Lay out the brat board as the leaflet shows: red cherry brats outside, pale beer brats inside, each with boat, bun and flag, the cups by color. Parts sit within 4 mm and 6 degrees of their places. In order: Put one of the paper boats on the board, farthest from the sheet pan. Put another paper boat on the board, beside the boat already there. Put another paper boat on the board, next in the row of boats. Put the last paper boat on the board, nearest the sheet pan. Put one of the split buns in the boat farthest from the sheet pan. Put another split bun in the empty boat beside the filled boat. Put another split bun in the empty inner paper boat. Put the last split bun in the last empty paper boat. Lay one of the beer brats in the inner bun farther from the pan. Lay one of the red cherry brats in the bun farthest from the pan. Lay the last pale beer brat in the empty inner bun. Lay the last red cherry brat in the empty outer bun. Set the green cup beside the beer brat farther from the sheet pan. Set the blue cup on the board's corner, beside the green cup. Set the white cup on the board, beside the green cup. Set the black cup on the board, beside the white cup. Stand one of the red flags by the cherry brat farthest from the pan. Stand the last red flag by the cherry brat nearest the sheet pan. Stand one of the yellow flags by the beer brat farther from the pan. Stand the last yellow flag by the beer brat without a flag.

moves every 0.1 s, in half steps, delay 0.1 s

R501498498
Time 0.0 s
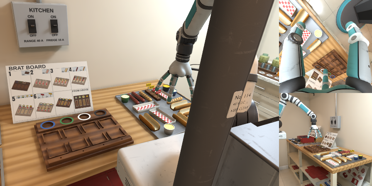C526 R551603470500600500410500456158t500410647i585472647m553573647r447573647l415472647e553481387

R501504498
R501518498e500518500
R501534498e500536500
R501544498e500544500
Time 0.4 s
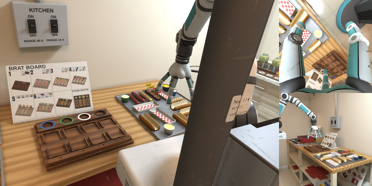C526 R551606470500600500410500456158t500410647i585472647m553573647r447573647l415472647e553483387

R501542498e501542502
R501536498e499540498
R501520498e500530494
hold
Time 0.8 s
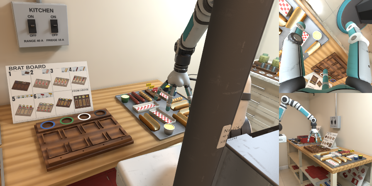C526 R551615470500600500410500456158t500410647i585472647m553573647r447573647l415472647e553492388

hold
hold
hold
hold
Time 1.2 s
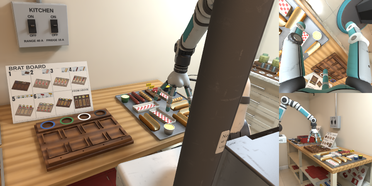C526 R551615470500600500410500456158t500410647i585472647m553573647r447573647l415472647e553493387

B501497501
B506490503
B512479505
B517468508
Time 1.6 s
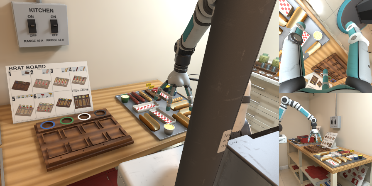C526 R552615472500600500410500456158t500410647i585472647m553573647r447573647l415472647e554493389

B522459511
B527453513
B530448514
B530445514
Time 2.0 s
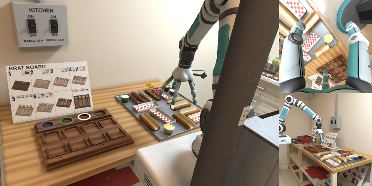C526 R560615490500600500412500453158t500410647i585472647m553573647r447573647l415472647e563494404

B530445514
B529448514
B527453513
B523459511
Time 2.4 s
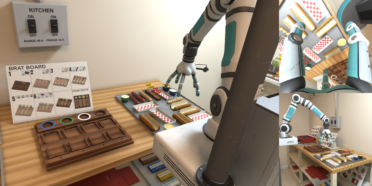C526 R570615515500600500414500449158t500410647i585472647m553573647r447573647l415472647e578494432

B518468509
B512478506
B506489503
hold
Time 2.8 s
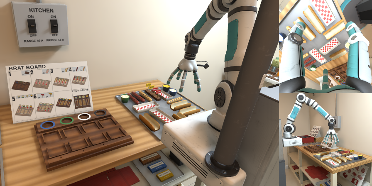C526 R573615525500600500415500447158t500410647i585472647m553573647r447573647l415472647e583493441

hold
hold
hold
hold
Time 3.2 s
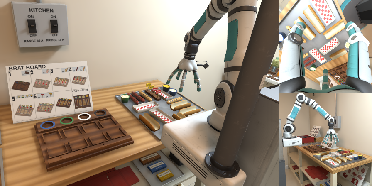C526 R573615524500600500415500447158t500410647i585472647m553573647r447573647l415472647e583493441

hold
hold
R490506494t500502500i498501500m499498500r501498500l502501500
R477518492500498500500t500505500i495502500m497496500r503496500l505502500
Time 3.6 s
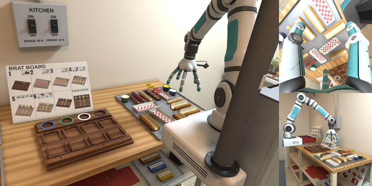C526 R572615524500600500415500447158t500410647i585472647m553573647r447573647l415472647e583494442

R457534487500496500500t500508500i492503500m495493500r505493500l508503500
R440548483500494500500t500510500i491503500m494492500r506492500l509503500
R430558480500494500500t500510500i490503500m494492500r506492500l510503500
R428566478501494502500t500507500i490503500m494492500r506492500l510503500
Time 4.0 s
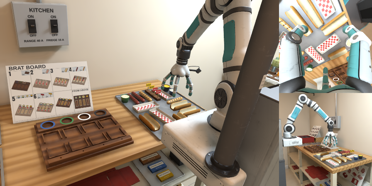C526 R561624521501600500417500444142t500421647i575476647m546564647r454564647l425476647e579495445

R435576480501492502500t500506500i490503500m494491500r506491500l510503500
R448584485501492502500t500505500i490503500m494491500r506491500l510503500
R468586490502494501500t500506500i490503500m494491500r506491500l510503500
R486580493502494501500t500507500i490503500m493491500r507491500l510503500
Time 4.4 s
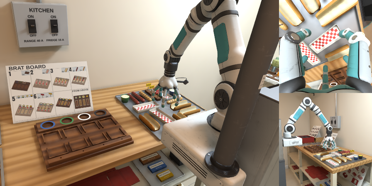C526 R548645518500600500421500439117t500430647i562480647m538552647r462552647l438480647e570504456

R495560495t500508500i489503500m493491500r507491500l511503500
R499538498t500508500i489504500m493491500r507491500l511504500
R502518499500500500500t500509500i496502500m497496500r503496500l504502500
Rt500509500i496502500m497496500r503496500l504502500
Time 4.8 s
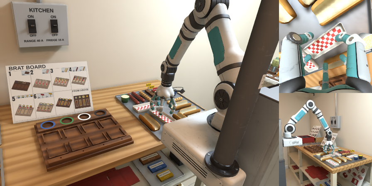C526 R547654517500600500422500438094t500440647i550484647m531543647r469543647l450484647e567509462

Rt500509500i497501500l503501500
Rt500505500
Rt500501499
Rt500504499i493502499m496494499r504494499l507502499
Rt500502500i499500500m500500499r500500499l501500500
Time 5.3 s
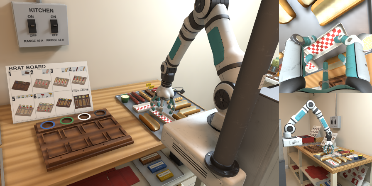C526 R547654517500600500422500438086t500448647i548485647m530541647r470541647l452485647e567509462

R503496497m501501500
Ri503499500r498503500l497499500
hold
hold
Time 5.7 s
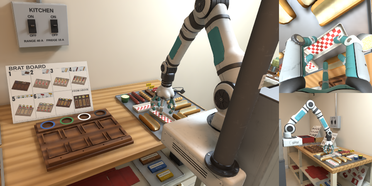C526 R547654517500600500422500438083t500450647i547485647m529540647r471540646l453485647e567508462

R500512500
R501526502
R501536502
R502538499501500502500
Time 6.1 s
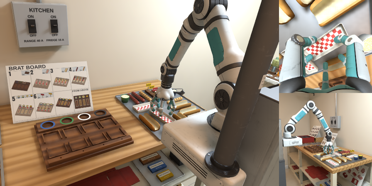C526 R547657517500600500422500438084t500450647i548485647m529540647r471540646l452485647e566510463

R501534498
R501524498
R501512498
R502502499
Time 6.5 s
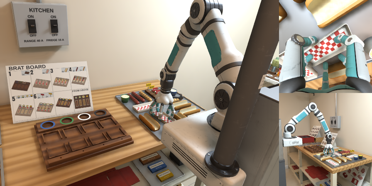C526 R547665517500600500422500438084t500450647i548485647m529540647r471540646l452485647e565515468

hold
Rt500502500i498501500m499498500r501499500l502501500
Rt500506500i495502500m497496500r503496500l505502500
Rt500509500i492503500m495493500r505493500l508503500
Rt500510500i490503500m493491500r506491500l510503500
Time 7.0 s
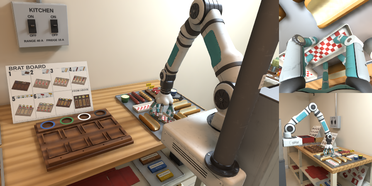C526 R547665518500600500422500438078t500454647i545486647m528538647r472538646l455486647e565515468

Rt500506500i493502500m496495500r506491500l507502500
Rt500500499i495501500m500500499r499501500l505501500
Rt500504499i499500500m498497499r501498500l501500500
Rt500508498i495502498m495493498r504494498l505502498
Rt500511498i492503497m493489497r507490497l508503497
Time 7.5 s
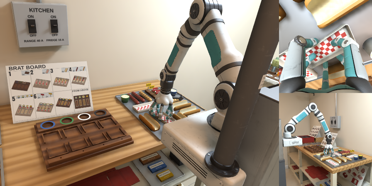C526 R547665518500600500422500438071t500456647i536488647m525535647r474536647l464488647e565515468

hold
hold
Rm495491497
Rt500510497
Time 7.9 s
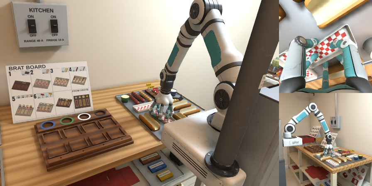C526 R547665517500600500422500438067t500457647i529491644m524533647r476533646l471491644e565515468

R502496499
R502486499
R499470498
R495452495m496492498r504492498
R486440487
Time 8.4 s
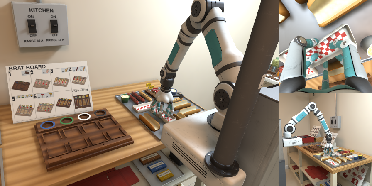C526 R546661517500600500422500438067t500457647i529491644m524533646r476533646l471491644e566513466

R462442473500502500500
R435452460
R418472450
R413490447500502500500
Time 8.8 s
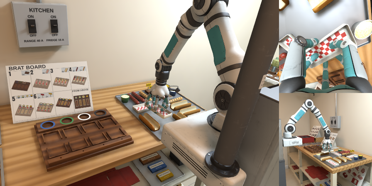C526 R536649511500600500421500438067t500457647i529491644m524533647r476533646l471491644e564506457

R413500447
R413500445498502501500m497491498r503492498
R413500445498504501500
R413500445
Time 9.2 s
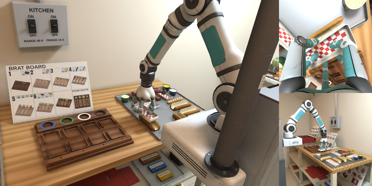C526 R516649499501600500420501440067t500457647i529491644m524533647r476533646l471491644e555505451

R413502445
R413502447501502502500
R413500447
R413498447499502502500
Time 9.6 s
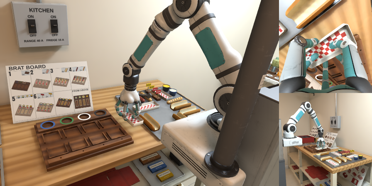C526 R496650487501600501419501441067t500456647i529491644m524533647r476533646l471491644e545507445

R415500446498502501500
R413500447r502492498
R413500445501502502500
R413500445
